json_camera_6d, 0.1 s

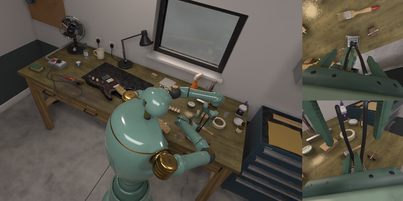R 356 182 1458, 73 19 65, 45 58 -68, 9. L 384 142 1422, -29 76 58, 42 65 -64, 90. Base. Camera 1225, 12 -71 -69
{"right": {"position": [0.356, 0.182, 1.458], "rotation": [0.509, -0.791, -0.340, 0.452, 0.582, -0.676], "gripper": 0.009}, "left": {"position": [0.384, 0.142, 1.422], "rotation": [0.861, -0.058, 0.506, 0.419, 0.646, -0.638], "gripper": 0.090}, "base": [0.000, 0.000, 0.000]}

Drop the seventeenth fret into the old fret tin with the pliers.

{"right": {"position": [0.357, 0.163, 1.446], "rotation": [0.477, -0.824, -0.306, 0.462, 0.531, -0.710], "gripper": 0.000}, "left": {"position": [0.383, 0.122, 1.412], "rotation": [0.862, -0.058, 0.504, 0.432, 0.605, -0.669], "gripper": 0.080}, "base": [0.000, 0.000, 0.000]}
